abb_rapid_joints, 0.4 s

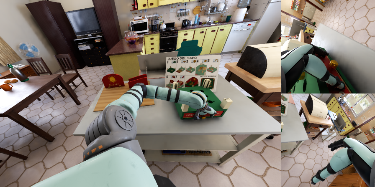R joints 144 65 -85 95 -112 112 -155, 444 -122 534, 0 0 -100, 100 0 0, 81, tips 13 -10 103, 18 89 104, 3 90 105. L joints 48 61 -50 102 61 -63 35, 558 257 53, 14 23 -96, -85 53 0, 81, tips 14 10 103, 17 -85 105, 4 -90 105. Torso joints 239. Base. Head 64 36. Camera 100 78 575, 27 73 -63, 89 -44 -12
T_ROB_R: MoveAbsJ [144.0,65.1,-84.8,95.2,-111.9,111.6,-155.1], vmax, fine, tool0;
T_ROB_R: g_MoveTo 80.6;
T_ROB_R: Set_thumb [12.6,-10.3,103.3];
T_ROB_R: Set_index [17.8,89.0,104.3];
T_ROB_R: Set_middle [3.4,89.6,105.3];
T_ROB_L: MoveAbsJ [48.3,61.3,-49.6,102.0,61.4,-63.1,35.0], vmax, fine, tool0;
T_ROB_L: g_MoveTo 80.6;
T_ROB_L: Set_thumb [14.0,9.8,103.5];
T_ROB_L: Set_index [17.3,-85.3,105.4];
T_ROB_L: Set_middle [3.6,-89.9,105.1];
Set_torso [239.4];
Set_base [0.0,0.0,0.0];
Set_head [64.0,36.2];

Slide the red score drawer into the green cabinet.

T_ROB_R: MoveAbsJ [144.0,65.2,-84.8,95.3,-111.9,111.6,-155.1], vmax, fine, tool0;
T_ROB_L: MoveAbsJ [48.5,60.5,-49.8,104.5,60.4,-65.9,38.4], vmax, fine, tool0;
T_ROB_L: Set_thumb [10.1,11.1,102.1];
T_ROB_L: Set_index [17.5,-88.4,104.5];
T_ROB_L: Set_middle [3.4,-89.0,105.7];
Set_head [63.9,36.2];
